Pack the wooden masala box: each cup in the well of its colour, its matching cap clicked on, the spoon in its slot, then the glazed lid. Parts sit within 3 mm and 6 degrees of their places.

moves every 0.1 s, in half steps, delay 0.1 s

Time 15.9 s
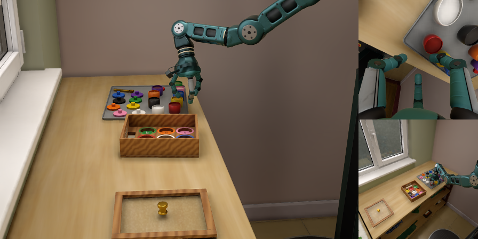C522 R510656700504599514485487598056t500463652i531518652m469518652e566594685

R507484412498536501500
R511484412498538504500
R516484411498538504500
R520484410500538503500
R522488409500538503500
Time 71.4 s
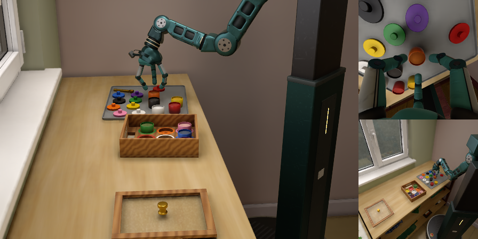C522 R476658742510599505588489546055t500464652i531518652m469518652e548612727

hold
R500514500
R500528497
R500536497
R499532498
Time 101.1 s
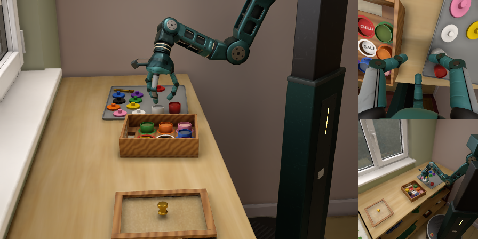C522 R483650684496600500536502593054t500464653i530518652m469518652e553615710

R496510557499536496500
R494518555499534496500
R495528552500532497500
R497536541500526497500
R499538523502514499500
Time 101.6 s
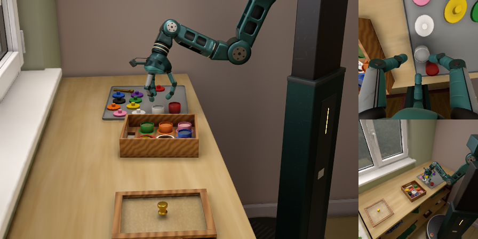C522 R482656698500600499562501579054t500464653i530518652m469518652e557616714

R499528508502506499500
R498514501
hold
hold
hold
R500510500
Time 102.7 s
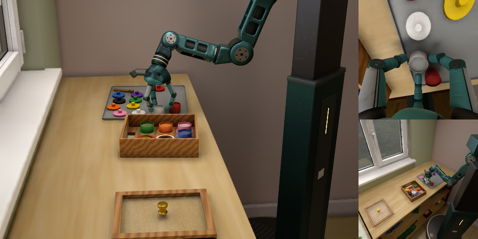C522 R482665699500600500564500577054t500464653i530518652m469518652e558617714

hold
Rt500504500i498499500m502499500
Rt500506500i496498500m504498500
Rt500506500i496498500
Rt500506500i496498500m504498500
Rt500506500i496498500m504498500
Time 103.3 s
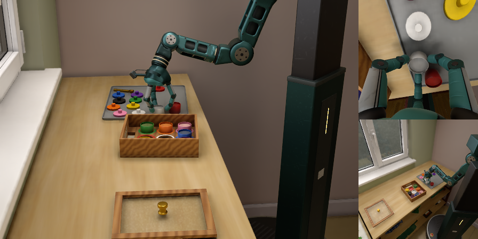C522 R482666699500600500564500577046t500470653i527516652m472516652e558617714

Rt500501500i499500500m501499500
Rt500504498i494497498m505497498
Rt500508496i489494495m510494496
R500498500t500512495i485491493m514492494
R500482500i486492494
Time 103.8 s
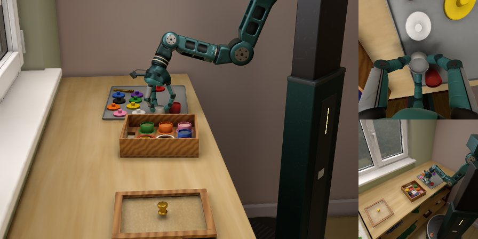C522 R482666699500600500564500577041t500473652i526515652m474515652e558617714

R500464497500498500500
R500446490500494500500
R502434482500490500500
R504432463500482500500
R507440447500472500500
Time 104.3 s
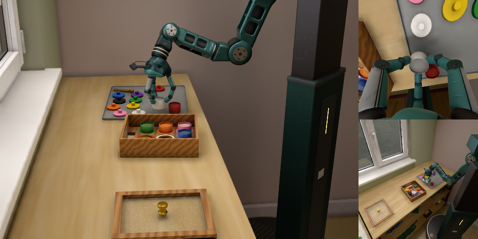C522 R482653696500600500560500580041t500473652i525515652m474515652e555616713

R507458434500466500500
R507472429500464500500
R508486428499462498500
R508494428499462498500
R508498428500462500500
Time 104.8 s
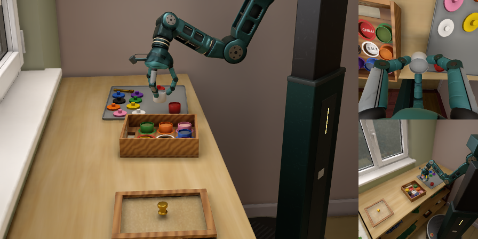C522 R485645678500600500531500595041t500473652i525515652m474515652e549613706

R508500428500462500500
R508500428499462498500
R510500427499462498500
R508500428498462501500
R508504428498462501500
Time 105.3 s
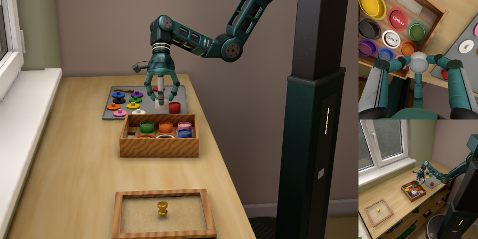C522 R487645659500600501496499600041t500473652i525515652m474515652e544609698

R510512430500464500500
R510520430500464500500
R508532438497468500500
R507544451497474500500
R504546471500484500500
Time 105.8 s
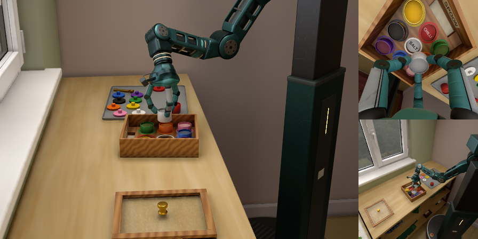C522 R489651641500600500465500594041t500473652i525515652m474515652e540604689

R499538488
R499522498
R501508502
hold
hold
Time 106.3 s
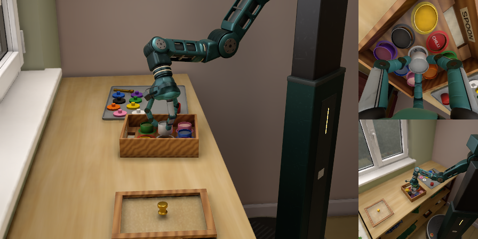C522 R490658639500600500460500592041t500473652i525515652m474515652e540603688

R502510499i486493495m514493495
R500522497i486493495m514493495
R500526497i486493495m514493495
R500522497i486493495m514494495
R502520499i486493495m514494495
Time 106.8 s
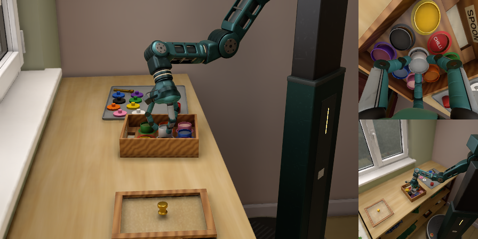C522 R490662638500600500461500592041t500473652i525515652m474515652e540603687

R500520500i486493495m514494495
R500512500i486493495m514494495
Ri486493495m514494495
Rt500510497i486493495m514494495
Ri485493495m514494495
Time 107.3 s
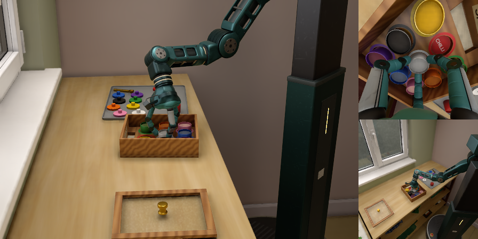C522 R490665638500600500461500592043t500472652i527515652m473515652e540603687

Rt500507497i489495496m511495496
Rt500503499i496498499m504498499
Rt500499500i501500500m499500500
Rt500499500i501501500m499501500
Rt500498500i501501500m498501500
Rt500498500i502501500m498501500
Rt500497500i502501500m498501500
Rt500497500
Rt500497500
hold
R500498500
R500484503t500499500
R501468504500502500500t500498500i502501500m498501500
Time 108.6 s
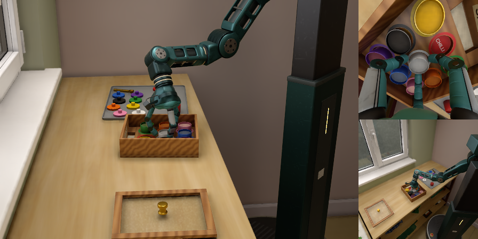C522 R490665638500600500461500592051t500466652i529517652m471517652e540603688

R504452519498508501500t500498500
R506444537498516501500
R507450556500526503500t500499500
R509464569500534503500
R509480576500536503500
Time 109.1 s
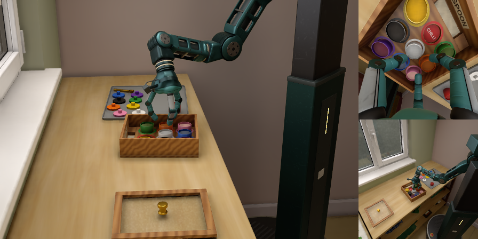C522 R491652647498600499474500597055t500464652i531518652m469518652e546609695

R509490576500536503500
R508496575500536503500
R510498574500536503500
R510500574500536503500
R509502576500538503500
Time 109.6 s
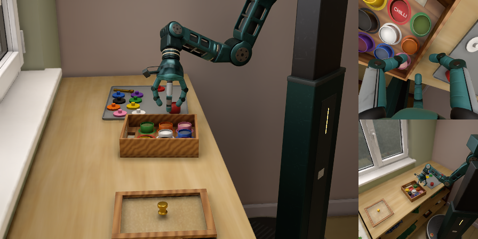C522 R493650667495600499508501600055t500464652i531518653m469518652e557616706

R508500575500536503500
R510500574500536503500
R510502574500536503500
R508504575501536502500
R509506576502536503500
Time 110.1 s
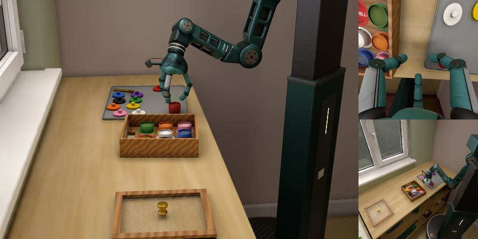C522 R496650687492600500540504591055t500464652i531518653m469518652e568620712

R510510574501536504500
R510518571500534503500
R507526563500530503500
R504532541501520502500
R502532520501510502500
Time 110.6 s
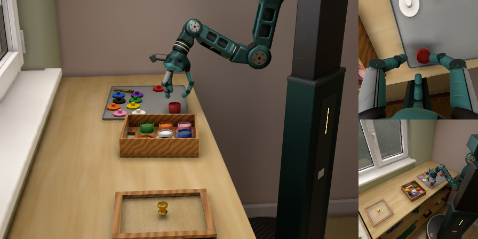C522 R497655705490599502566505575055t500464652i531518653m469518652e577621715

R500522507
R501508502500502500500
hold
hold
R499514498
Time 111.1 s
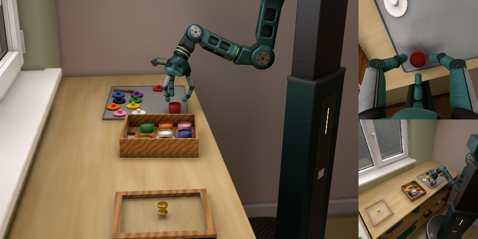C522 R498659707490599502568505573055t500464652i531518653m469518652e579621715

R499528498
R499534498
R500532497
R502520499
R500508500
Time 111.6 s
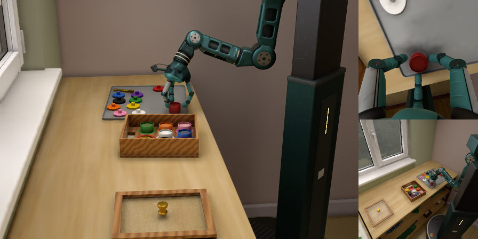C522 R498666706490599502568505573055t500464652i531518653m469518652e580621715

hold
Rt500503500i498499500m502499500
Rt500505500i496497500m504498500
Rt500505500
Rt500505500i496497500m504498500
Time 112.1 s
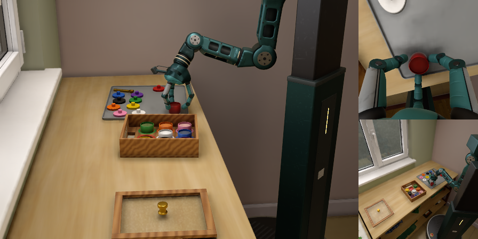C522 R498666706490599502568505573049t500468652i529517652m471517652e580621715

Rt500505500i496497500m504498500
Rt500505500i496497500m504498500
Rt500502499i497499499m502499499
Rt500506498i492495497m507496498
Rt500510496i487493494m512493495
Rt500511496i486492494m514492495
R500496500
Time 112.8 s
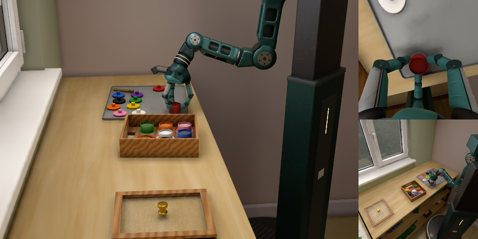C522 R498666706490599502568505573041t500472652i525515652m474515652e580621715

R500484500
R500468500
R498450494500496500500
R493438483500492500500
R489436466500484500500
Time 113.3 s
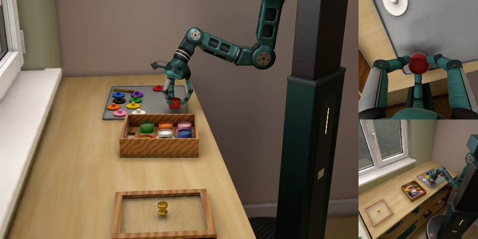C522 R497658706490599502567506574041t500472652i525515652m475515652e577621715

R483442451500476500500
R477456438502470499500
R474470431500466500500
R473482426499464498500
R473490426499464498500
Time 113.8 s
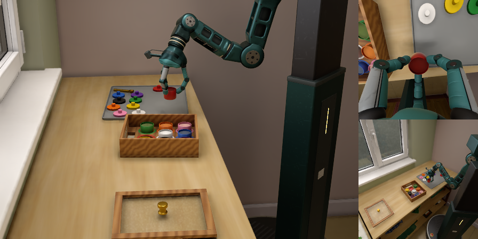C522 R492646691489599500546505589041t500472652i525515652m475515652e564619712

R473494426500464500500
R474498428498464501500
R474500428498464501500
R474500428498464501500
R474500428500464500500
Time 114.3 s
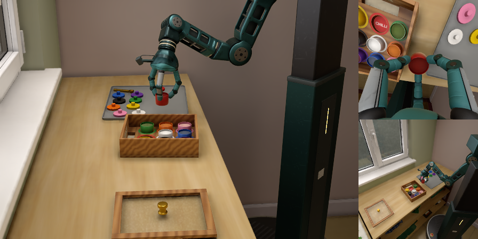C522 R485645671490599497514505599041t500472652i525515652m475515652e551614705

R474500428500466500500
R473502426497466500500
R471504427497464500500
R474512428498464501500
R474522431500466500500
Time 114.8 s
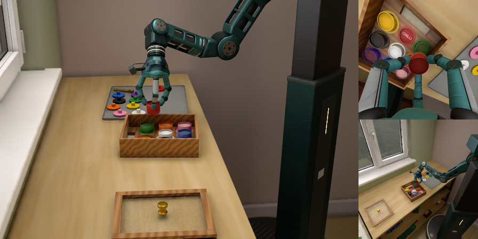C522 R478646651492599493482505598041t500472652i525515652m475515652e538604695

R478534440500472500500
R482542454498478501500
R493546476498486501500
R499538491
R500520500
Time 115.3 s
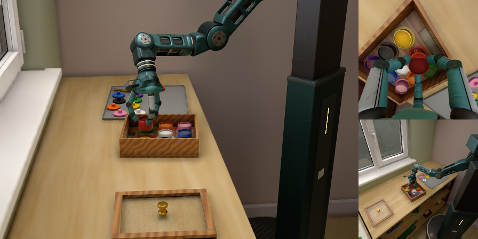C522 R474656639494599492462505592041t500472652i525515652m475515652e530596688

hold
hold
hold
R502512499
R502522499
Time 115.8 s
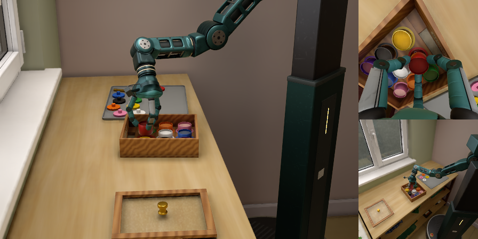C522 R474658639493599492462505592041t500472652i525515652m475515652e530596688

R502526499
R502524499
R502522499
R500518500
R500510500
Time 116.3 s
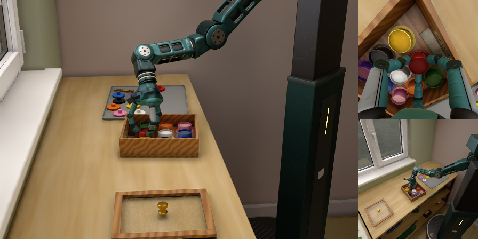C522 R474665638494599492462505592041t500472652i525515652m475515652e529595688

hold
R501502502
hold
Rt500508497i490494496m510494496
Rt500503499i497498499m503498499
Rt500499500i501500500m499500500
Rt500499500m499501500
Rt500498500i501501500m498501500
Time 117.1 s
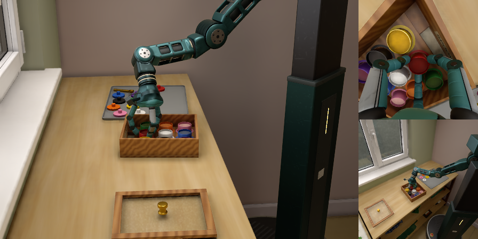C522 R474665639494599491462505592044t500470652i527515652m473515652e529595688

Rt500498500i502501500m498501500
Rt500497500i503502500m497501500
R500500500i502501500m499501500
Rt500498500
Rm499500500
R500496500t500499500
R498482501
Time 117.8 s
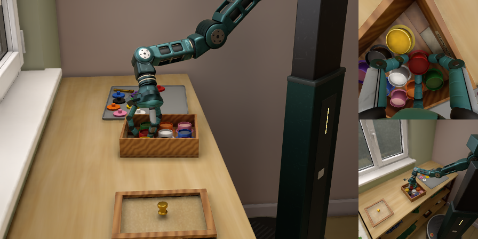C522 R474666639494599492462505592051t500466652i529517653m471517652e529595688

R498468504500502500500t500503500i497499500m502499500
R493450515499508498500t500509500i493496500m507496500
R487442531499516496500t500512500i490494500m510494500
R479448551498524494500t500502499i497498499m503498499
R473462565498532494500t500505498i492495497m508496497
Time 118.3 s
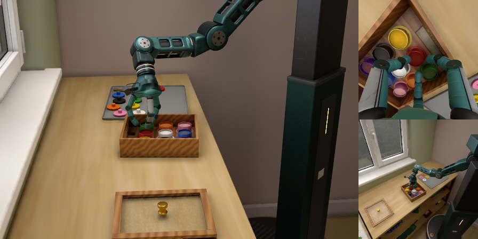C522 R472654643494599491470506595034t500476652i522513653m478513652e530598692

R469476571499536491500t500503500i497498500m503498500
R469486571499536491500t500503499i496498499m503498499
R467494572498536494500t500505498i493496497m507496497
R470500572498536494500t500499501i501500501m499501501
R470500572497536492500t500502500i497499500m502499500
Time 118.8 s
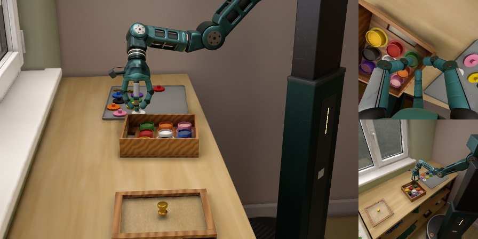C522 R464650662498600491503509600021t500480650i515509650m484509650e529599701

R467498572497536492500t500498502i503502503m497502503
R467498572500536493500t500501500i499499500m501499500
R467500572500536493500t500499501i502501501m498501501
R470504572498536494500
R470506572498538494500
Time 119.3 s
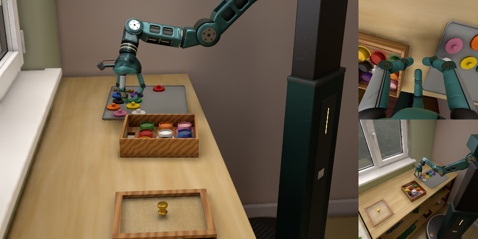C522 R455650681502599488536510593024t500479652i517510652m482510652e526597710

R470510572498538494500
R469516571498536494500
R473534565498532494500
R475548554498526494500
R484550533499516496500
